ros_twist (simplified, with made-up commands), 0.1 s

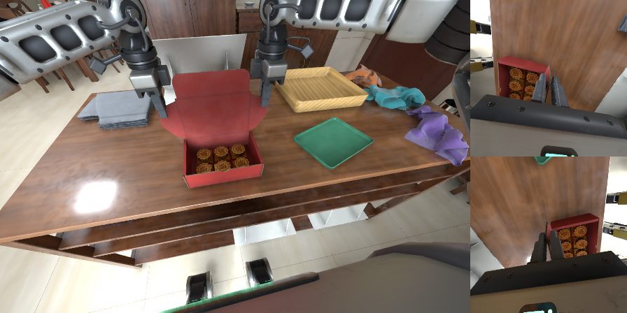R 523 -187 181, 0 0 -100, -100 1 0, 9. L 527 106 181, -1 0 -100, 100 1 -1, 12. Base. Head -12 50. Camera 115 -15 439, 63 -13 -77, -20 -98 0

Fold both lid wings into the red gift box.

right_twist: {linear: {x: 0.000, y: 0.000, z: 0.000}, angular: {x: 0.00, y: 0.00, z: 0.00}}
right_gripper: {position: 0.006}
left_twist: {linear: {x: 0.001, y: 0.001, z: 0.008}, angular: {x: 0.00, y: 0.00, z: 0.00}}
left_gripper: {position: 0.009}
cmd_vel: {linear: {x: 0.000, y: 0.000}, angular: {z: 0.00}}
head: {pan: 0.00, tilt: 0.00}
